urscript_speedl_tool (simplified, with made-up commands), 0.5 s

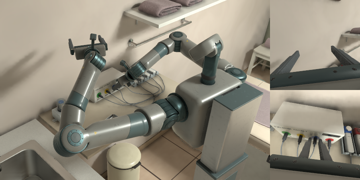R -78 1052 1540, -47 76 45, 69 0 73, 28. L -214 641 1327, -28 9 95, 96 -3 29, 128. Camera 2020, 2 57 82, 100 -3 0

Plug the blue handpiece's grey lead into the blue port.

right: speedl(in_tool([-0.005, 0.021, -0.103, 0.01, -0.04, 0.00]), a=5)
right: rq_move(129)
left: speedl(in_tool([0.000, -0.001, 0.000, 0.00, 0.00, 0.00]), a=5)
left: rq_move(0)
